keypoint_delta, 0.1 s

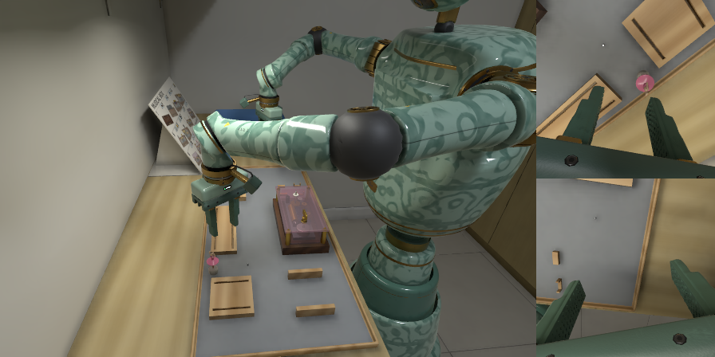R 10 431 1045, 0 100 0, -45 0 89, 88. L -86 435 555, 2 100 0, -75 2 -66, 44. Base. Camera 570, 1 49 87, 100 -3 0

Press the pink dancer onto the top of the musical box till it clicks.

R500500500 L476520487500499497495500503 B500500500
